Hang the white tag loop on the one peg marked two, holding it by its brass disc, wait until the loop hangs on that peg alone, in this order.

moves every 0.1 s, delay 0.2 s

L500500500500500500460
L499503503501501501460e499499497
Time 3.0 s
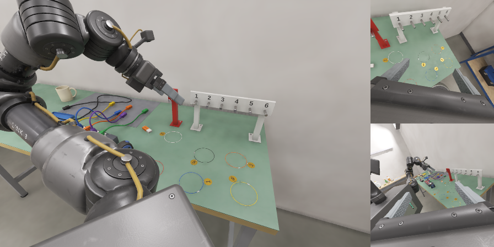C534 R587522256431507572572513568110e627568167 L489550356563573526551485416110e394534332

L497509507502503503460e496497492
L493518514503506505460e494494485
L490527521505509508460e496496490
L487534527507510510500e500503502
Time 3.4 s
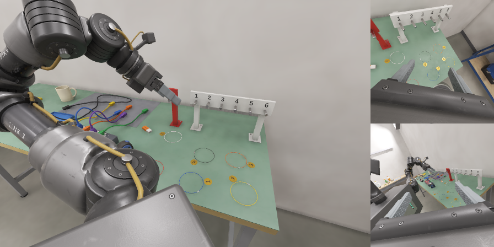C534 R587522256431507572572513568110e627568167 L489552359562574525549488414077e393534330

L486538530508511511500e502500503
L486539532508512512500e502496503
L485539531508512512500e505499508
L485538531508512512500
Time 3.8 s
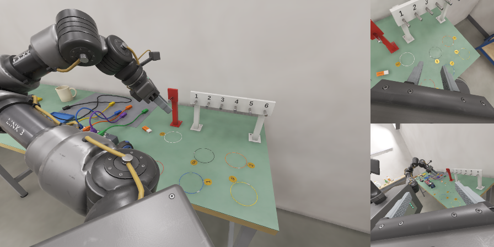C534 R587522256431507572573513568110e627568166 L484567370555580523536503407045e393533329

L485538532509512512500
L485539532509512512500
L486538531508512512500
L486538531508512512500
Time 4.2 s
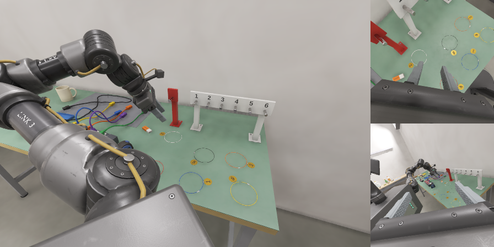C534 R587522256431507572573513568110e627568167 L478583383545586524517518403045e395534334

L486538532508512512500
L486537531508511512500
L486536530508511512500
L489529525507509510500
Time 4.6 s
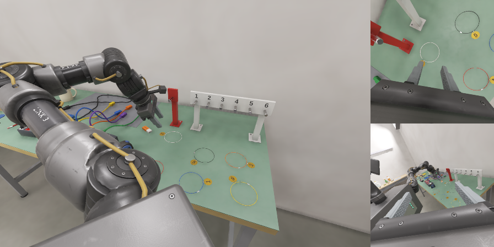C534 R587522256431507572573513568110e627568167 L472599396535590526496530405045e398536340

L492520517505506507500
L496510509503503503500
hold
L500500501
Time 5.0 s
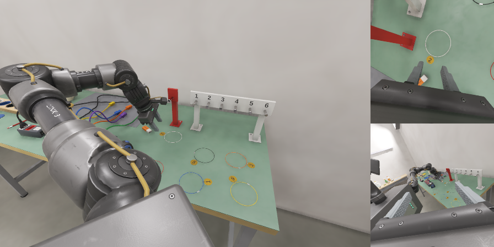C534 R587522256431507572573513568110e627568166 L467610405527592530481536408045e402538345

hold
L500500500500500501500
L500502500499500502500
L501505501497500502500
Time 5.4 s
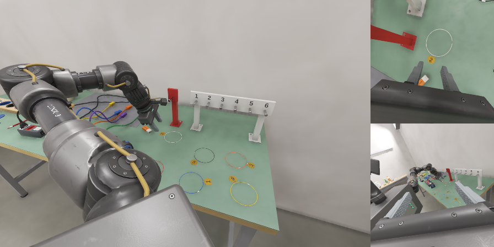C534 R587522256431507572572513568110e627568167 L467610406527591531481536409045e402538346

L502509504494499505500
L503515507491499508500
L504519508488499510500
L504520508487499510500
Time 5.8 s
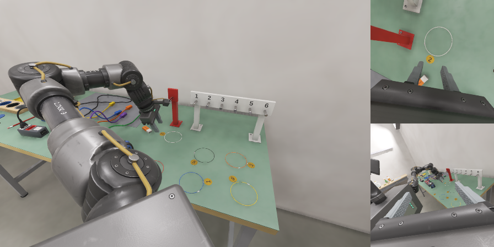C534 R587522256431507572573513568110e627568167 L468613407521594525479530407045e405538350

L503521508487498511500e538507532
L503522508488498511500e540513531
L503520505491499509500e533515524
L502516503495500505500e520512514
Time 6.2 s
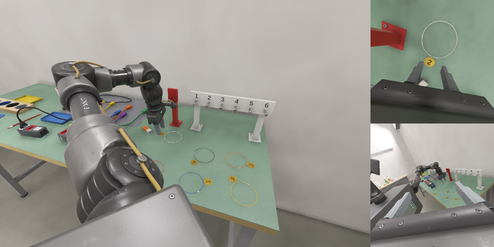C534 R587522256431507572573513568110e627568166 L469621410507600507479508403045e420541363

L500511501498500502500e510503506
L499505499
L499502499
hold
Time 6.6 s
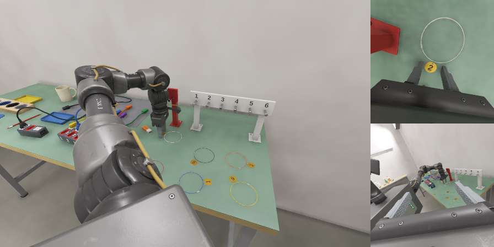C534 R587522256431507572572513568110e627568166 L470627411500600500479500402045e429545369

L500502500
hold
L500502500500500500497
hold
hold
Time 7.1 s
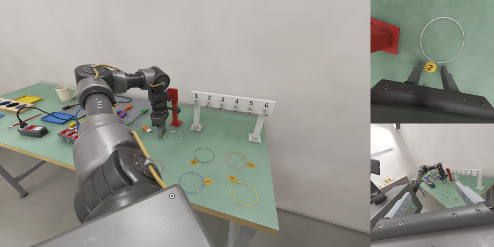C534 R587521256431507572572513568110e627568167 L470627411500600500479500402044e429544370

L500502500500500500497
hold
L500502500500500500497
hold
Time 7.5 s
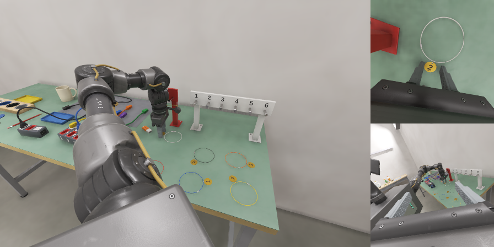C534 R587521256431507572572513568110e627568167 L470627411500600500479500402039e429544370

L500502501500500500497
hold
L500502500500500500497
hold
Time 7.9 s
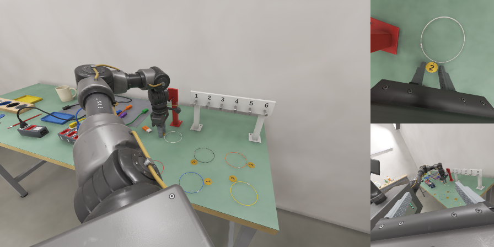C534 R587521256431507572572513568110e627568167 L470627411500600500479500402033e429544370

L500502500500500500497
hold
hold
hold
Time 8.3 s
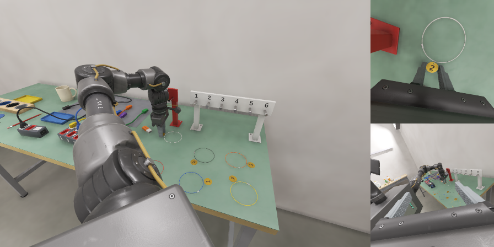C534 R587521256431507572572513568110e627568167 L470627411500600500479500402029e429544370

L500500500501500499500
L500495499502500497500
L499487496504500495500e485474486
L498476493507499492500e479466479
L498471491507497492500
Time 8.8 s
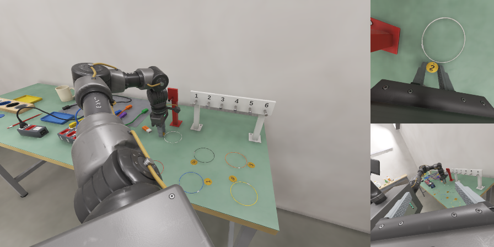C534 R587521256431507572572513568110e627568166 L470626411503600502479502402029e428543368

L499469491506495493500
L500472492505495495500
L500475494503495496500
L500480495502495497500
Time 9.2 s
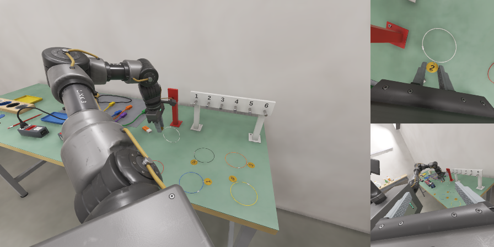C534 R587522256431507572572513568110e627568167 L469615408512599512484514402029e419531360

L500484495502496498500
L500487496502497499500
L500490498501498499500
L501489497501498498500
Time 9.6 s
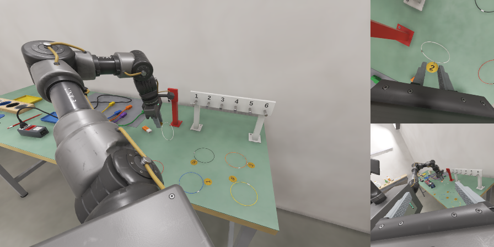C534 R587522256431507572572513568110e627568167 L469607405515598516491518402029e414527354

L501486496501496498500
L504480494501493497500
L508475492501489496500
L511474492501486495500e499485491
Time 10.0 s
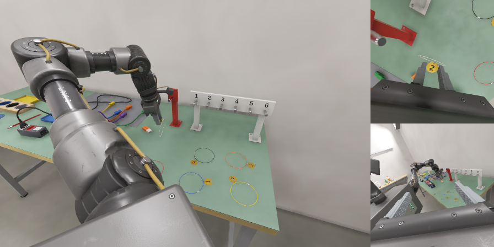C534 R587522256431507572572513568110e627568166 L470601404516597519497520402029e413525351

L514479493499486495500e502484493
L515483494498486495500
L517486495498485494500
L517488495498485494500
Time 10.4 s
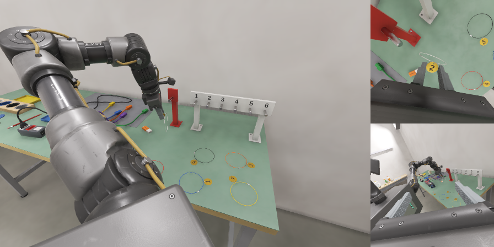C534 R587522256431507572572513568110e627568167 L474591401519596522517519403029e412519349

L516490495497486495500e507495504
L516491496497486495500e509489502
L517492497497486495500e510488502
L518493496497486495500
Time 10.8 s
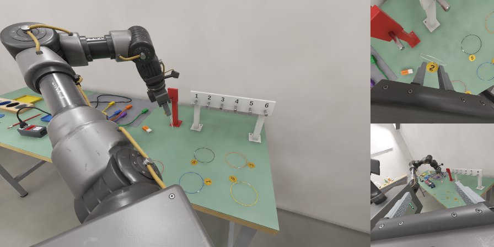C534 R587522256431507572572513568110e627568167 L481587399521595523538514409029e415518349

L518494497496486495500
L517495497496485495500
L517496497496485495500
L518496497496486494500
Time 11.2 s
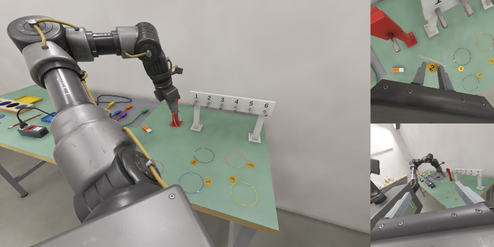C534 R587522256431507572572513568110e627569167 L489584398523594523558506418029e418515351

L518496497496486494500
L517496498496486495500
L517496498496486495500
L518496497496486495500
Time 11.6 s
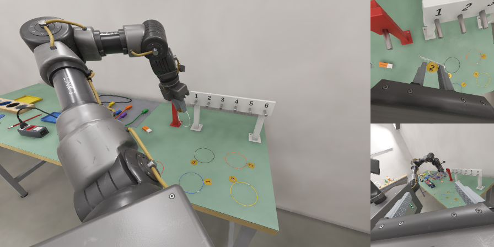C534 R587522256431507572572513568110e627569167 L496582396526594523574496433029e422515354

L518496497496486495500
L518496497496486495500
L518496497496486495500
L518496497497486495500
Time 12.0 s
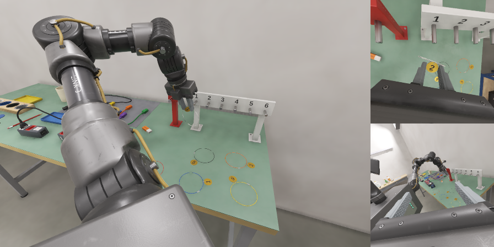C534 R587522256431507572572513568110e627568167 L503581395527593523585487450029e427515358

L518496497497486495500
L519496497496486495500
L518496497496486495500
L515496498497489496500
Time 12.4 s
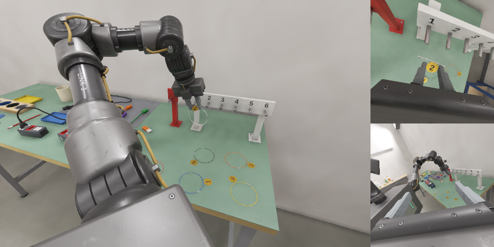C534 R587522256431507572572513568110e627568167 L511579394529593524593479469029e432514360

L510497499498493497500
L505498499499496498500
hold
hold
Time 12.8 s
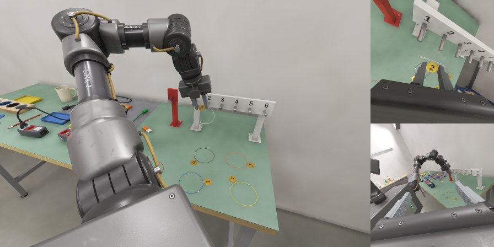C534 R587522256431507572572513568110e627568167 L517578393530592524595473484029e436511361

L500500500
hold
L501500502499500499500
L501500506498501499500
L502500512495502497500
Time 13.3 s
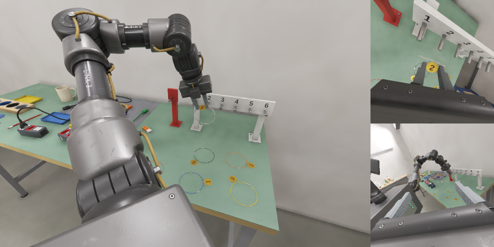C534 R587522256431507572572513568110e627568167 L517578393531592525595473484029e436511361

L503501519493502496500
L504502523491502495500
L504503523491502494500
L503504518492502495500
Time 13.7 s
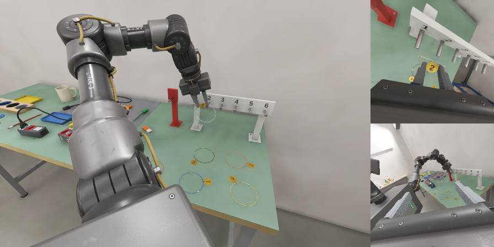C534 R587522256431507572573513568110e627569167 L518578399535592516593467484029e437514363

L502507511495502497500
L501507505497501499500
L501505502
hold
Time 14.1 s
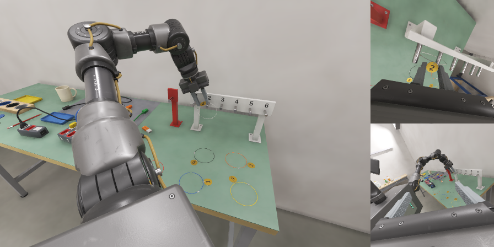C534 R587522256431507572573513568110e627568166 L519580406541591506591460485029e439518366

L500501500
hold
hold
L500500500500500500515
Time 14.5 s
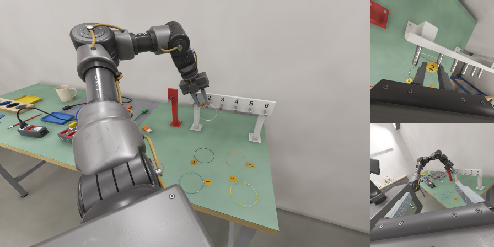C534 R587522256431507572572513568110e627568167 L519582406541591505591460486029e440518367

hold
hold
hold
hold
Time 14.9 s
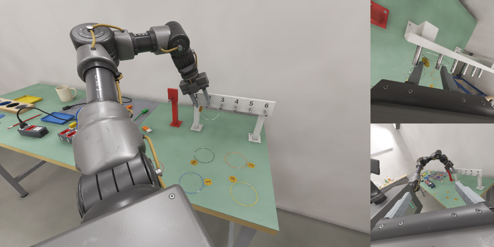C534 R587522256431507572572513568110e627568167 L519582406541591505591460486044e440519367

L499498498
L497495496
L494489490503500502500
L491484482507499504500
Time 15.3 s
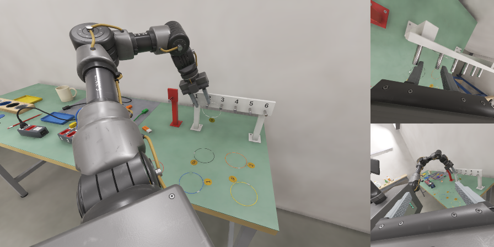C534 R587522256431507572572513568110e627568166 L519581406541591505591460486044e439519366

L490481474511498506500
L490481470513498507500
L491482469515498508500
L492482469515498509500
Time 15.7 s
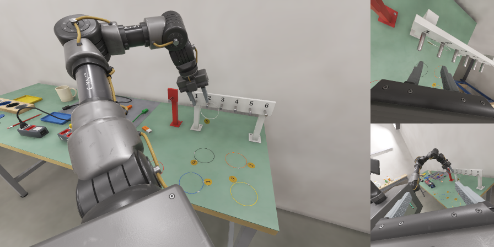C534 R587522256431507572572513568110e627569167 L516575398535592516593468483044e435514362

L492483469515498509500e508460473
L492484470514498508500e511458469
L493487475511498507500e511467474
L495490483508499505500e510478482
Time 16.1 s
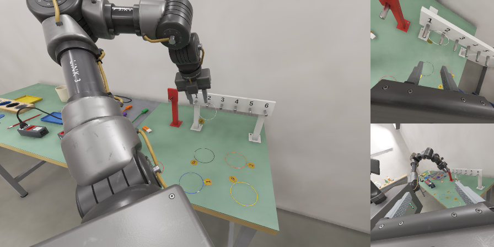C534 R587522256431507572572513568110e627568166 L512567385523590538597484481044e435501353

L498495492
L499499498501500501500
hold
hold
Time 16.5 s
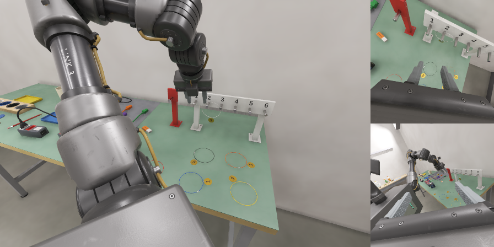C534 R587522256431507572572513568110e627568167 L510564379517586547598491481044e439490345

hold
hold
hold
hold
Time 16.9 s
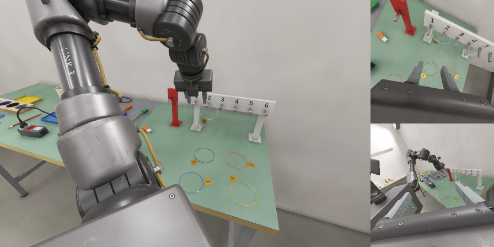C534 R587522256431507572572513568110e627568167 L510564379517586547598492481044e439490345

hold
hold
hold
hold
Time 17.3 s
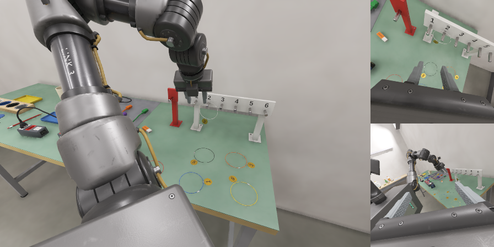C534 R587522256431507572572513568110e627568167 L510564379517587547598492481044e439490344

hold
hold
hold
hold
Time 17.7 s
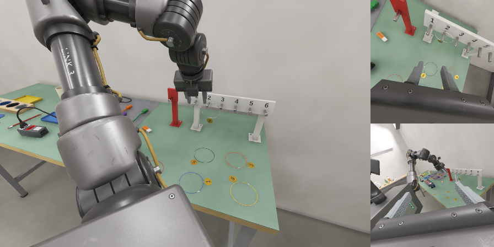C534 R587522256431507572572513568110e627568167 L510564379517587547598492481044e439490344

hold
hold
hold
hold
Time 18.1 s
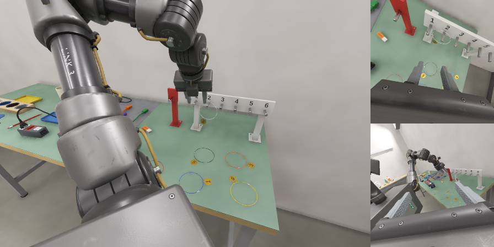C534 R587522256431507572572513568110e627568167 L510564379517586547598492481044e439490344

hold
hold
hold
hold
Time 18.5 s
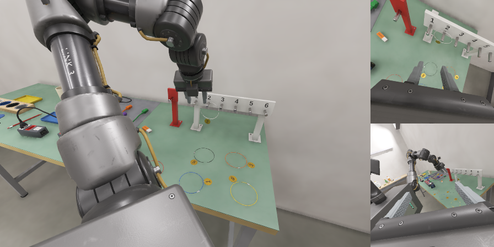C534 R587522256431507572572513568110e627568167 L510564379517586547598492481044e439490345

hold
hold
hold
hold
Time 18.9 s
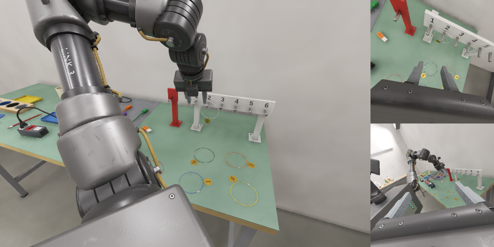C534 R587522256431507572572513568110e627568167 L510564379517586547598492481044e439490344

hold
hold
hold
hold
